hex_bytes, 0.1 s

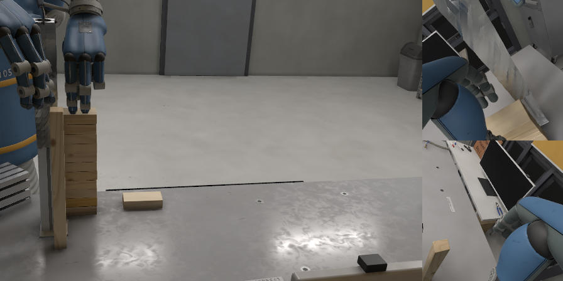R -391 349 1083, 0 100 0, 86 0 -51, 154, tips 26 -17 196, 37 167 198, 7 168 200, -22 168 194. L -320 461 1360, 1 100 0, -25 0 97, 79, tips 26 -23 198, 42 -127 200, 11 -127 200, -19 -65 106. Camera 1555, 3 38 93, 100 -8 0

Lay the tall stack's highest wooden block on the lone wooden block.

8018018008008008000008008008008008008008008008008008008007F67FC86C8008008007CD800800800800800800800800800800800800
